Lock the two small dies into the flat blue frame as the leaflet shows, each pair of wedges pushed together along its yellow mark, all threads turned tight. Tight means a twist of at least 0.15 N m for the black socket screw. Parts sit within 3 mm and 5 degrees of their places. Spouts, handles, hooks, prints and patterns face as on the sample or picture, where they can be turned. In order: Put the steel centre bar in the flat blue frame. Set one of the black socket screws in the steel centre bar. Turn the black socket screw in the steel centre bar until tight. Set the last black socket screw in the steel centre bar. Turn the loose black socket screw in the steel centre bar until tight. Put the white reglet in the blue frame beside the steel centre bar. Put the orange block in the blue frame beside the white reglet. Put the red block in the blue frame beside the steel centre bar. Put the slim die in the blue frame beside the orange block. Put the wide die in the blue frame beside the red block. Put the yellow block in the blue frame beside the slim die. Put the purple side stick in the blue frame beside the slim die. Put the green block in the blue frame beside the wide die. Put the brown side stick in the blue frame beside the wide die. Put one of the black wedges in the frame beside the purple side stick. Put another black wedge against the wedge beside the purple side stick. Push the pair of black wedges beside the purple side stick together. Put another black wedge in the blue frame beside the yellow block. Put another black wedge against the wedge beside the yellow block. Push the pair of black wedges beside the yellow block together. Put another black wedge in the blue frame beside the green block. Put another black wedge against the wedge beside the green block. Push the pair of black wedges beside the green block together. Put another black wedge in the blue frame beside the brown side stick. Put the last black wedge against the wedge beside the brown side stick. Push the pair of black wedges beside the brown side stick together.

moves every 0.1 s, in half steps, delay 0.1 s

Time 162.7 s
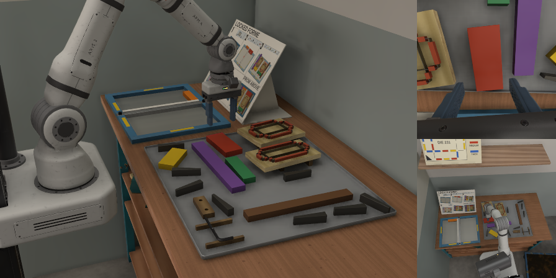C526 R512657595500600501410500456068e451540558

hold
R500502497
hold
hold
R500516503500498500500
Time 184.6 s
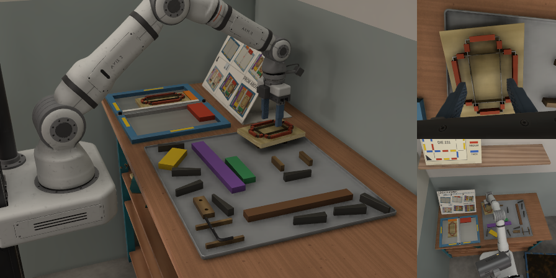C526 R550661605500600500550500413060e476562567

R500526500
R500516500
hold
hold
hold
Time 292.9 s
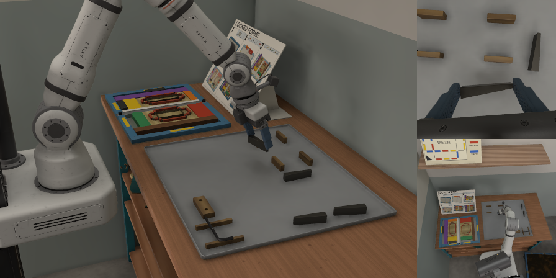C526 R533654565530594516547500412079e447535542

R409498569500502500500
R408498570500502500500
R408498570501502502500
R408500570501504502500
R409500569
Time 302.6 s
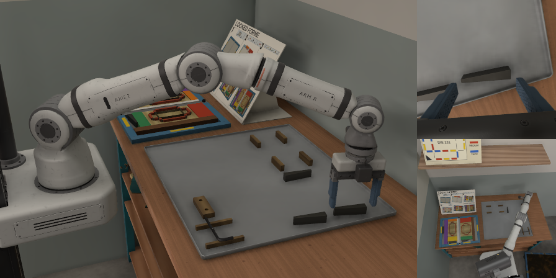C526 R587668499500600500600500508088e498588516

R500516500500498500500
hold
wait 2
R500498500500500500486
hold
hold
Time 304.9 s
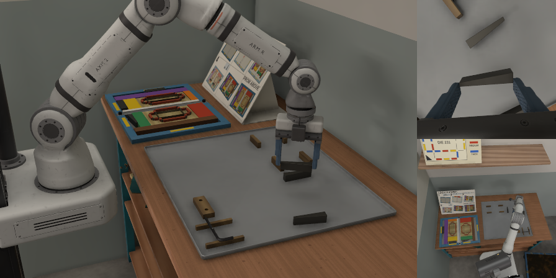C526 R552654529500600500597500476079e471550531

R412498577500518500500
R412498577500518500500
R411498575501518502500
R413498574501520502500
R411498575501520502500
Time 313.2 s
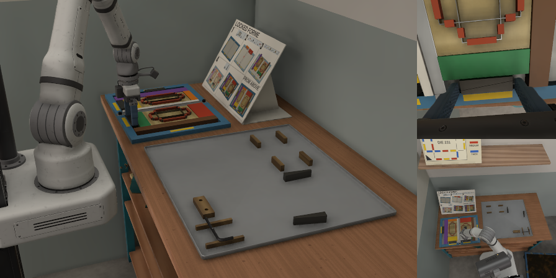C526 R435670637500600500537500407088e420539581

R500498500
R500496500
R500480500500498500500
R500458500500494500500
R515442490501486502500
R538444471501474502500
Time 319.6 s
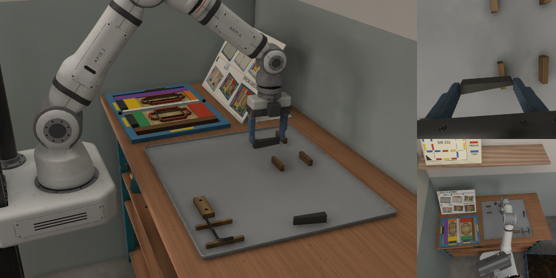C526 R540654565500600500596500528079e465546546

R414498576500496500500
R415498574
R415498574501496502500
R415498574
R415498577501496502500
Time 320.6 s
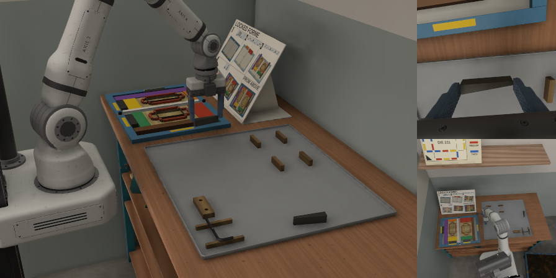C526 R497654603501600500594500533079e442536559

R417502576501496502500
R417510573
R422520570501496502500
R440530554
R466538531
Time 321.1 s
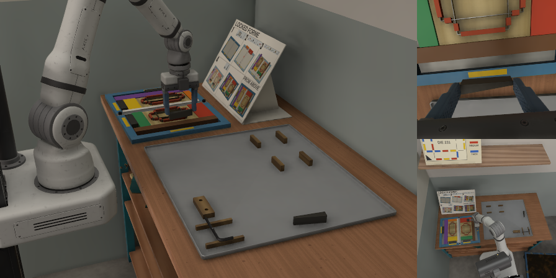C526 R475658622500600500593500536079e434536568

R486534512500498500500
hold
R498504501
hold
hold
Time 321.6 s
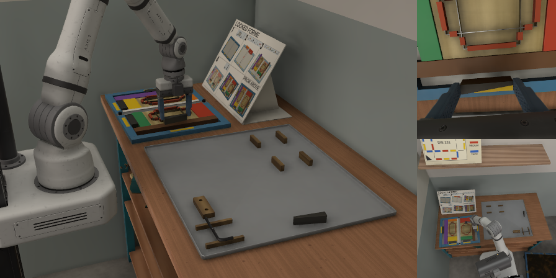C526 R474663624500600500593500537079e435538571

R503506500
R504514499
R504518499
R502518499
R499516498
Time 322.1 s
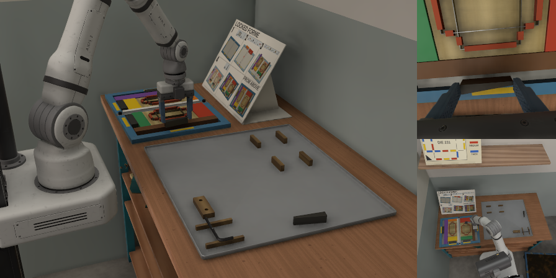C526 R474666624500600500593500537079e437539573

R499518498
R500518500
R500514500
R498508504
R497504507
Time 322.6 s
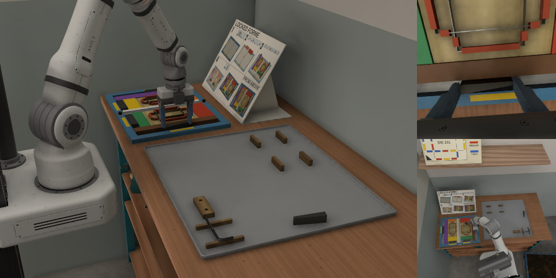C526 R474670624500600500593500537079e438541575

hold
R500500503
hold
hold
R498498501501500502510
R498498501501500502509
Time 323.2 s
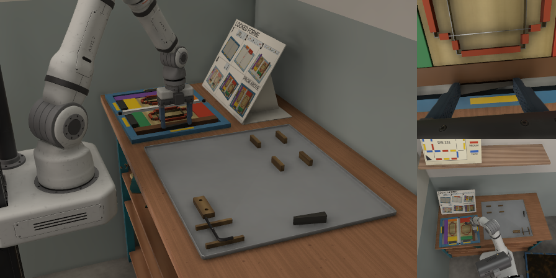C526 R474670625500600500593500537081e438541576

hold
hold
hold
R500498497
R500484497
R500460497
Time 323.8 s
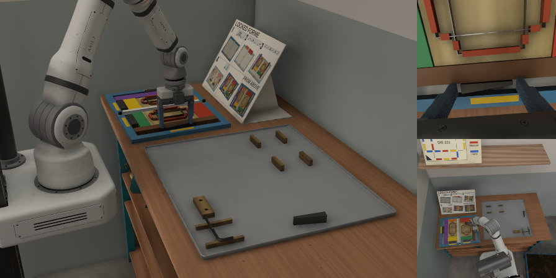C526 R474669625499600500593501537088e438541575

R511444485500502500500
R529442458500504500500
R546456430500506500500
R556476414500506500500
R559490407
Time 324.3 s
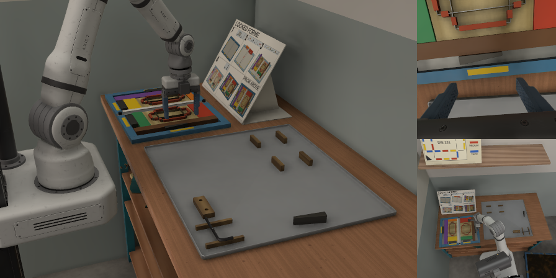C526 R482658613499600500594500534088e436535563

R562496404499504498500
R561498403499504498500
R562498404500506500500
R562498404
R564498403497504500500
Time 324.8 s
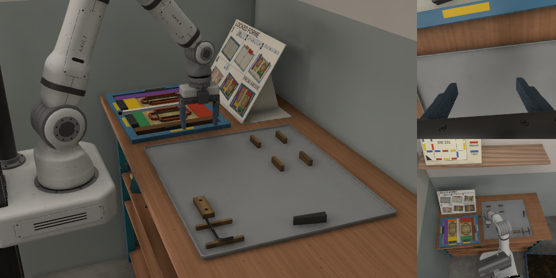C526 R497657589499600501595501530088e440534553

R564498403497504500500
R562498404499506498500
R563498406
R562496404499504498500
R564496403500504500500
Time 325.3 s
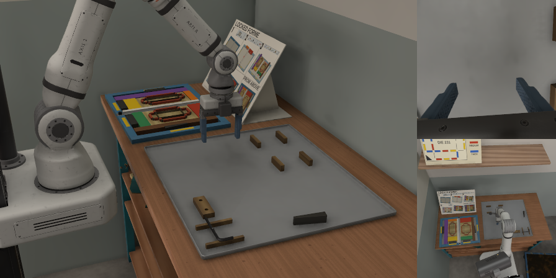C526 R511656567500600500596500527088e446535546

R564498403500506500500
R562498404
R563498406497504500500
R563498406497504500500
R562498404499506498500
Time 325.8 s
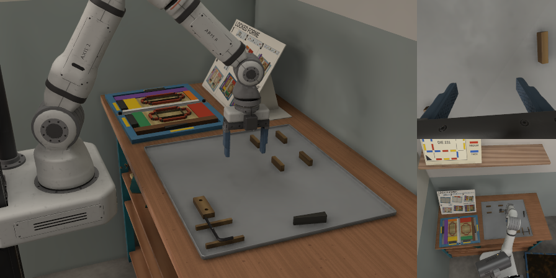C526 R529656540499600500597501523088e457539536

R562496404
R562496404500504500500
R562498404500506500500
R564498403
R562498404499504498500
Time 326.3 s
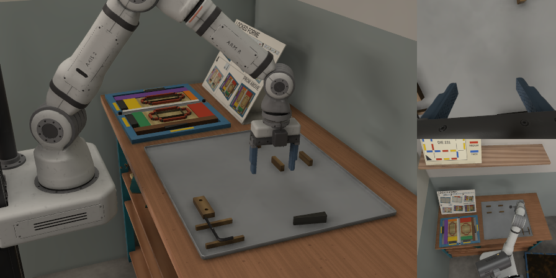C526 R544655516499600501598500518088e467546525

R562498404499504498500
R562502407499504498500
R560508408499504498500
R550518425500504500500
R533528450500504500500
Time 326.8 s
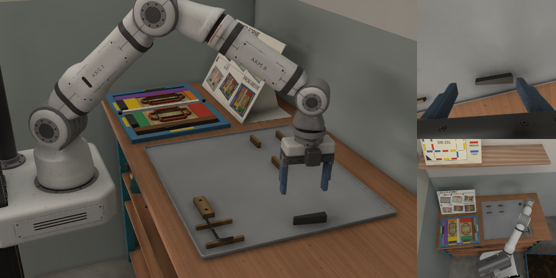C526 R559657493500600501599500515088e478558514

R515526477500504500500
R504514492
hold
hold
hold
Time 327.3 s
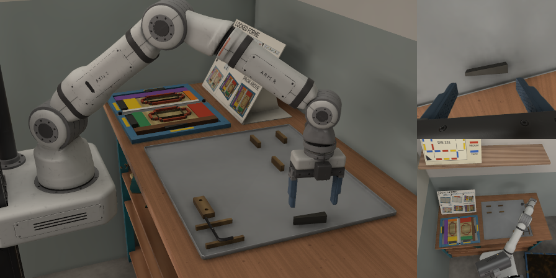C526 R561660490500600501599500513088e481561512

R500516500
R500532500
R500542500
R502536499499500498500
R500530500
R500524500
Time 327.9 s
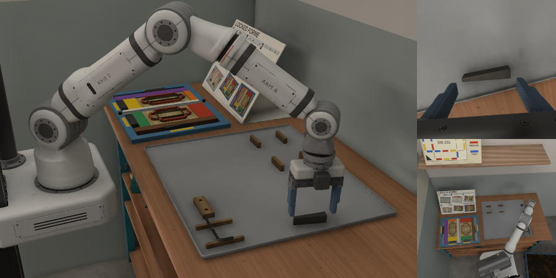C526 R561668490500600500599500513088e483565512

R500516500
hold
hold
hold
R500498500500500500486
hold
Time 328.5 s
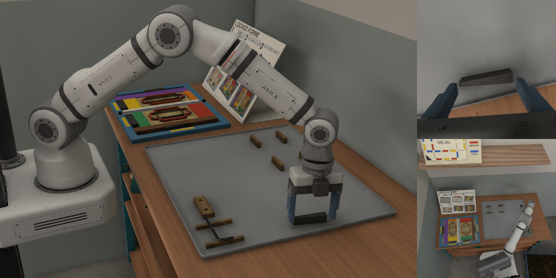C526 R561670490500600500599500513088e484565512

hold
hold
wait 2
R500486500500500500493
R500464500
R494438509500498500500
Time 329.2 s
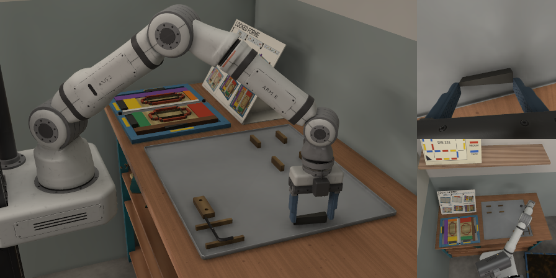C526 R561670490500600500599500513079e484565512

R484420526500496500500
R470428551500494500504
R453456575500494500500
R443482592
R439494597501496502500
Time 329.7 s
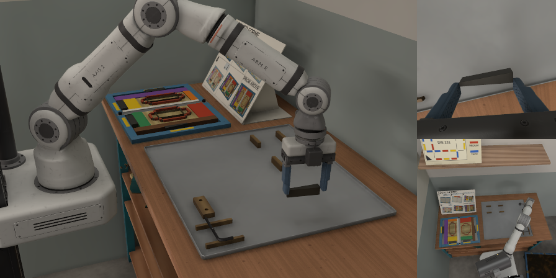C526 R554655501500600500599500517079e472552520

R439498597501496502500
R441500596500494500500
R440498599
R439498597500496500500
R439498597501496502500
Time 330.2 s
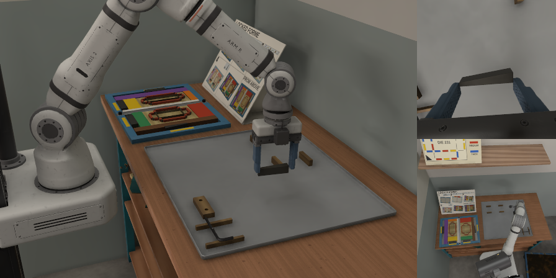C526 R541654524501600499598500520079e464544529

R441500596501494502500
R442498598501494502500
R441498596
R439498597500496500500
R439498597500494500500
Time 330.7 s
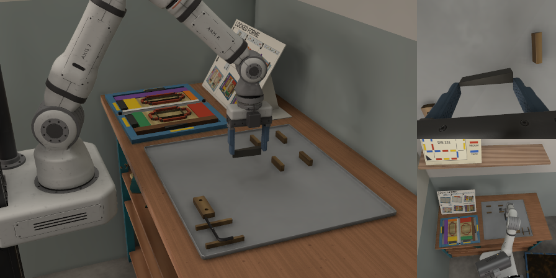C526 R524654550500600499597500524079e452537541

R442498598
R441500596501496502500
R441500596503496500500
R441498596502494499500
R442498598
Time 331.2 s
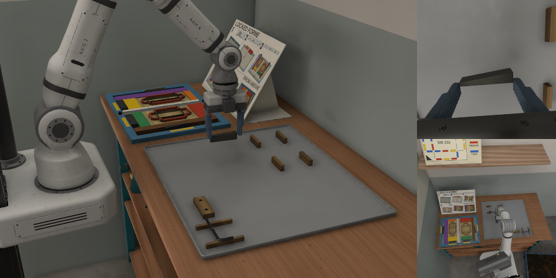C526 R509655575500600500596500528079e444535549

R442498598501496502500
R442500598501496502500
R442498598501494502500
R440500599
R440500599500496500500
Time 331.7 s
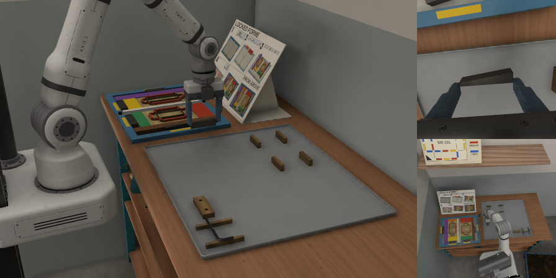C526 R495654600500600500595500533079e439535558

R442510595500496500500
R446520590500494500500
R459532570
R477540541503496500500
R492534516
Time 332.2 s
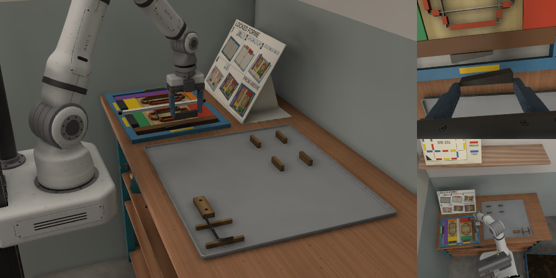C526 R482658620500600499593500536079e437537568

R500518503
hold
hold
hold
hold
R498506501
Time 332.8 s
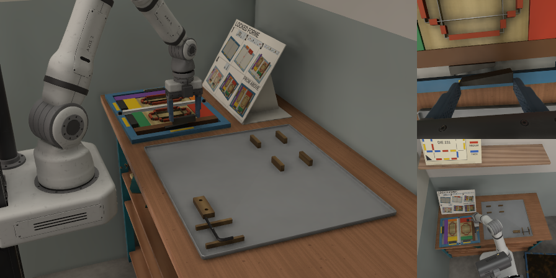C526 R481663622500600500593500537079e439539571

R498514501
R498518501
R497518500
R499516498
R500518500
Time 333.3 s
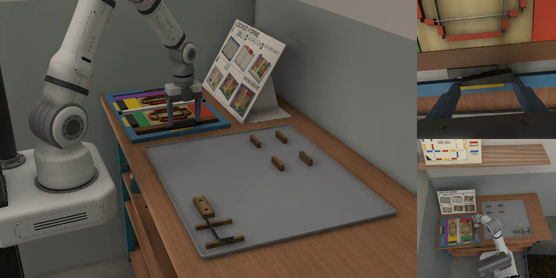C526 R481667622500600500593500537079e440541573

R500518500
R500518500
R500510497
R502504496
hold
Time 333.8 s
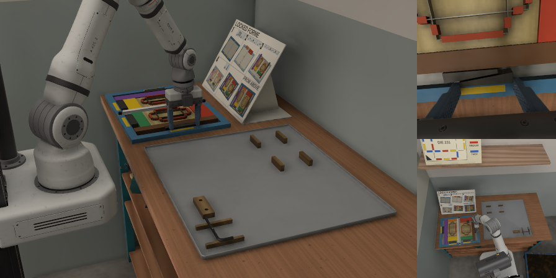C526 R481671622500600500593500537079e442542574

hold
R499500498500500500530
hold
hold
hold
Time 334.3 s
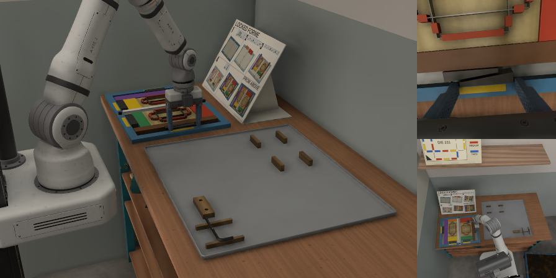C526 R481671621500600500593500537094e442542574

hold
hold
hold
R502500499
R501500494
R493500493
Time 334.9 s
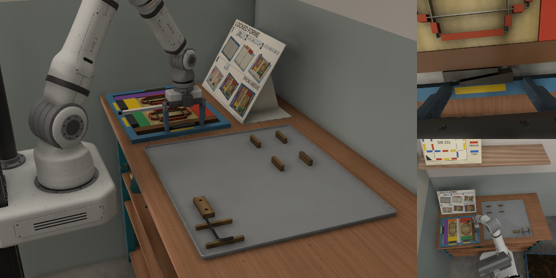C526 R481671621500600500593500537109e442542574

R484498492
R484498499
R489500505
R493502517
R492500523
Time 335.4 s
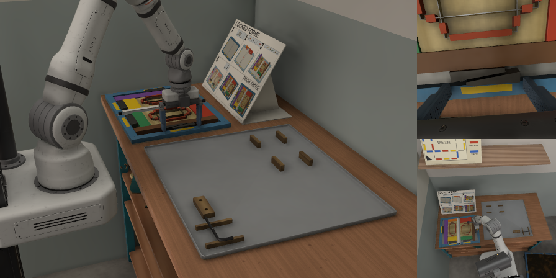C526 R478671621500600500593500537109e441541574

R493500517
hold
hold
R500498500
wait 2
R500500500500500500467
hold
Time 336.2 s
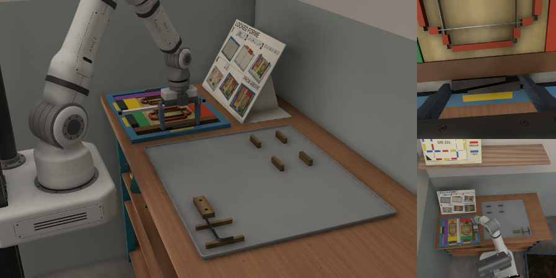C526 R477671624500600500593500537109e440542575

hold
R499498498
hold
hold
hold
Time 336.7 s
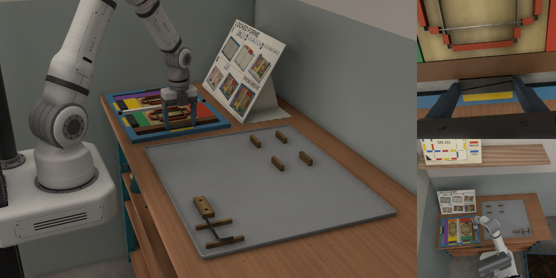C526 R477671624500600500593500537080e440542575

hold
R500500500499500498495
hold
hold
R500500500500500500500
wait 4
R500500500500500500510
R500500500500500500508
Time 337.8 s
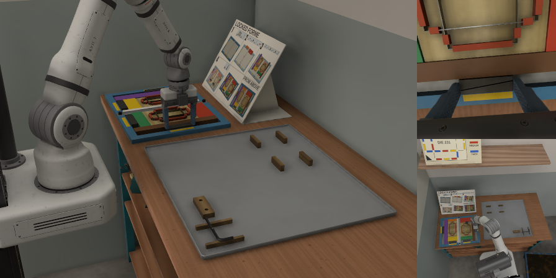C526 R477671624500600500593500537080e440542576

hold
hold
R500498500
R500496500
R500484500
